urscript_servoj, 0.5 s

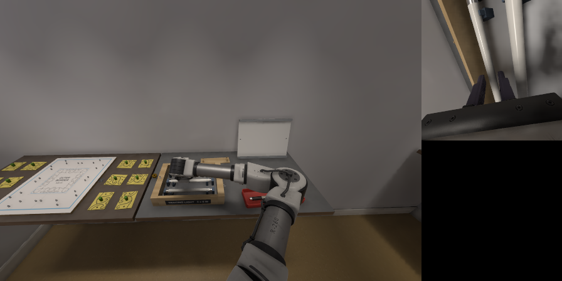R joints 42 90 -96 118 -132 75 -8, 792 133 48, 64 3 -77, -76 -3 -64, 26. Torso joints 627. Base. Camera 259 1 589, 84 1 -54, 1 -100 0
servoj([0.7298, 1.5783, -1.6799, 2.0665, -2.3108, 1.3165, -0.1460])
rq_move(196)
set_torso([0.627])
set_base([0.000, 0.000, 0.0000])

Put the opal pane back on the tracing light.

servoj([0.8180, 1.6631, -1.5538, 2.2241, -2.1995, 1.4008, -0.1274])
set_base([0.000, 0.000, -0.0003])
